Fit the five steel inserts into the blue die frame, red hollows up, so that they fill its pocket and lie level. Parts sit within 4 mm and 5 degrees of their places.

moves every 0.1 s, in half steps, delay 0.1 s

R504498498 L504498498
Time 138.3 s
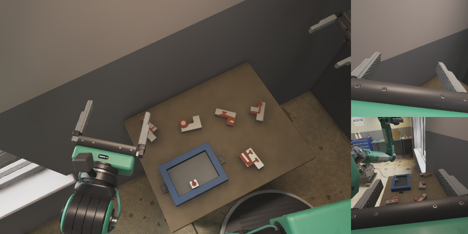C568 R585661363408507460460492591110e670731341 L460629310513514598596523484110e432708232

B500500506
B500500521
B500500539
B500500553
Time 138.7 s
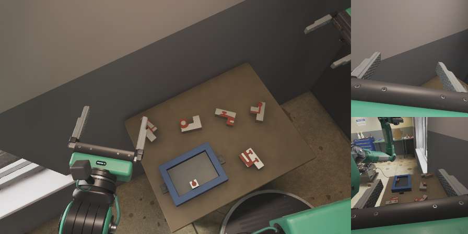C568 R578661363411507455455492589110e664731345 L456629302507514599597523490110e432708223

B500500558
B500500554
B500500543
B500500525
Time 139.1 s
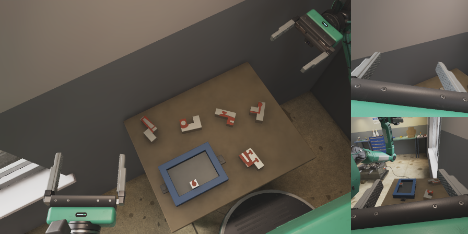C568 R558660359419507442442492581110e645731355 L446629281492514599597523504110e435708199

hold
R504500501
hold
hold
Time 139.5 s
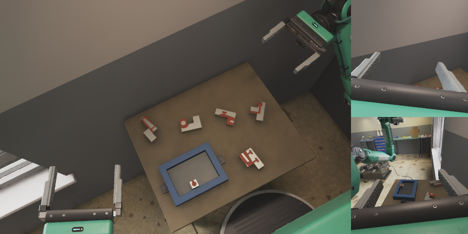C568 R556661359420507441441492580110e643731356 L446629279491514599597523506110e435708197

L503500497500500500482
L507506504497500500500
L515518513494498497500
L524536527490496496500
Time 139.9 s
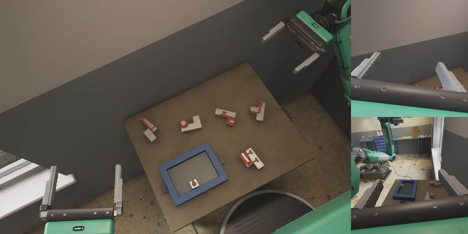C568 R556661359420507441441492580110e643731356 L446631280491516598597522506110e435708197

L530554537485496495500
L540572547480496494500
L546582553480494491500
L547586557479494490500
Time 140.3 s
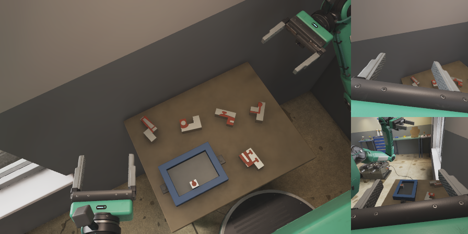C568 R556661359420507441441492580110e643731356 L454646290488528595598518507092e436708194

L547588557478494491500
L548586559479494493500
L548584556479494493500e483420480
L543580550480494491500e483452522
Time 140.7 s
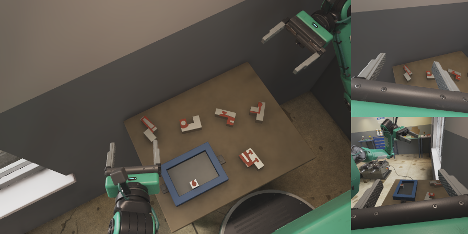C568 R556661359420507441441492580110e643731356 L463665302486544589599513509092e433696190

L539574546482494493500e483502569
L539574552482496493500e487538602
L543580556480496491500e492542607
L547586557479494493500e502548617
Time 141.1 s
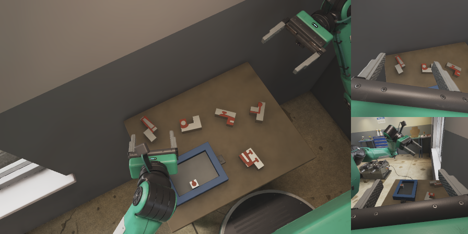C568 R556661359420507441441492580110e643731356 L471681313486556581599508511092e431700207

L548586556479494493500
R504498499 L548586556478494491500
L547588557478494491500
L547588557480494491500
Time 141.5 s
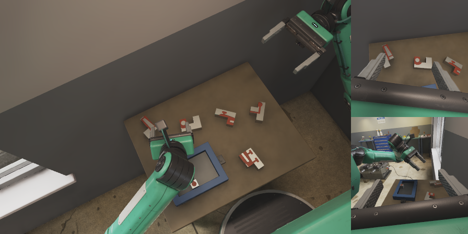C568 R556661359420507441441492580110e643731356 L481700325486569571599505515092e435711230

L546588556480494491500
L543582553480494491500
L539572546480494491500
L532556536483496494500
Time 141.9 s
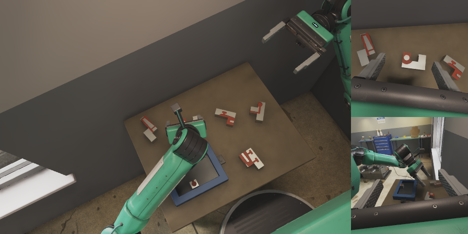C568 R556661359420507441441492580110e643731356 L490718337488580559598501519092e442720245

L519536523489498497500
L511518512
L504506501499500499500
L501500499
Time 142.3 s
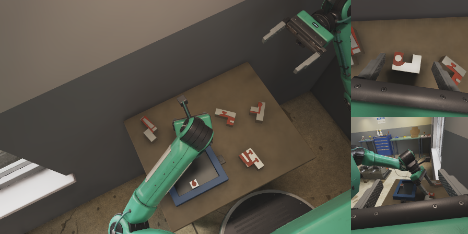C568 R556661359420507441441492580110e643731356 L493724340489583555598500520092e445722250

hold
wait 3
L501496496
hold
hold
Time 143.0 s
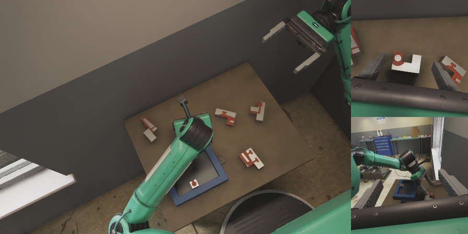C568 R556661359420507441441492580110e643731356 L493723340489583555598500520092e445722250

hold
L500508500
L499518501
L499530501
L500536503
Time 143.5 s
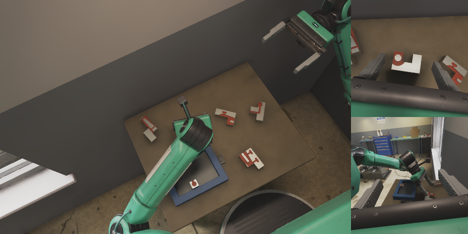C568 R556661359420507441441492580110e643731356 L492726341489583555598500520092e445723248

L500540503
L500540503
L499536501
L500530500
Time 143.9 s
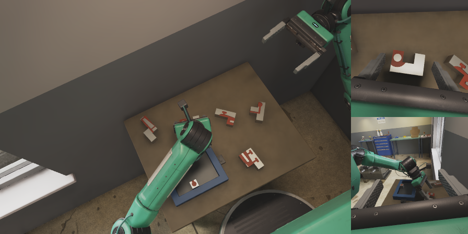C568 R556661359420507441441492580110e643731356 L492735341489583555598500520092e446727245

L501522499
L501514499
L501508499
hold
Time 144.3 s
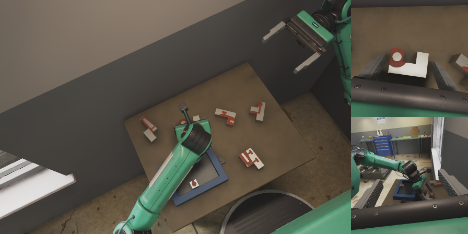C568 R556661359420507441441492580110e643731356 L492739341489583555598500520092e446728243

hold
L501496499500500500472
hold
hold
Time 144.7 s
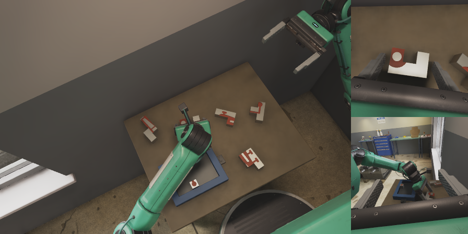C568 R556661359420507441441492580110e643731356 L492739341489583555598500520077e447728243

hold
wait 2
L501480499
L501458496
L502432493503508500500
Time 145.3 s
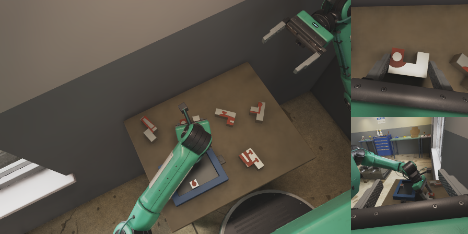C568 R556661359420507441441492580110e643731356 L492738341489583554598500520075e446727244

L502418484503516500500
L498430474501528501500
L496454465501536501500
L492480452501540501500
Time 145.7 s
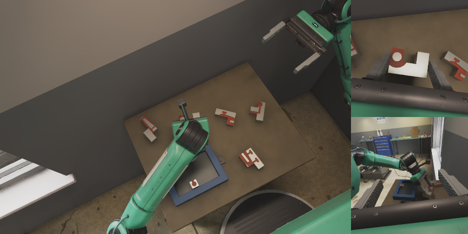C568 R556661359420507441441492580110e643731356 L492725338497583556600500505075e441720242

L491490442501540501500
L490494432500540500500
L490494426500540500500
L489496425501540501500
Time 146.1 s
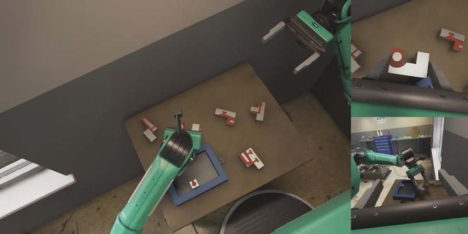C568 R556661359420507441441492580110e643731356 L490724326514583554597499476075e436715223

L489496425501540501500
L489496425500540500500
L489496425500540500500
L487496423501542501500
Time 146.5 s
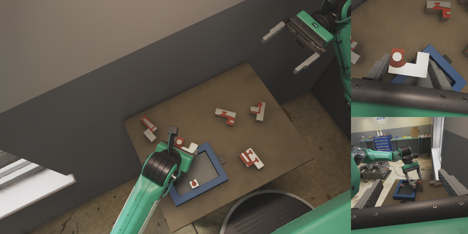C568 R556661359420507441441492580110e643731356 L487724311529583548586499449075e433704202

L487496423501542501500
L489494428500540500500
L491496433499540501500
L493496446499540501500
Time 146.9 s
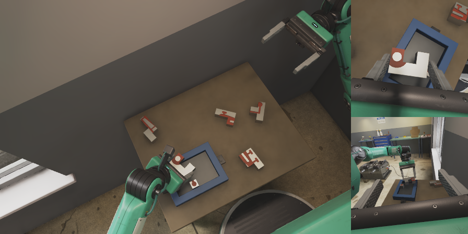C568 R556661359420507441441492580110e643731356 L485724296542583538568500426075e433689186

L495498457500540500500
L496502470500532500500
L498504480500522500500
L500500489500512500500
